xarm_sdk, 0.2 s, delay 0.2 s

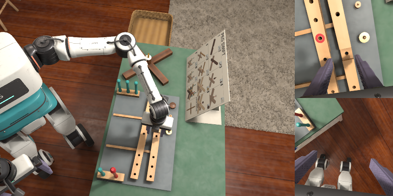R 436 -61 328, 0 0 -100, 0 -100 0, 128. L 499 447 87, -1 0 -100, 79 61 -1, 54. Base. Camera 766 149 1172, -35 31 -88, 63 78 2
right.set_servo_cartesian([436.2, -60.8, 327.7, 180.0, -0.1, 0.0])
right.set_gripper_position(850)
left.set_servo_cartesian([499.4, 447.2, 86.9, -179.5, -0.2, 127.8])
left.set_gripper_position(357)
base.move(0.0, 0.0, 0.0)

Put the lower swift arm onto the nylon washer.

right.set_servo_cartesian([436.1, -60.9, 327.7, 180.0, 0.0, 0.0])
left.set_servo_cartesian([529.3, 426.5, 69.0, -180.2, -0.1, 131.7])
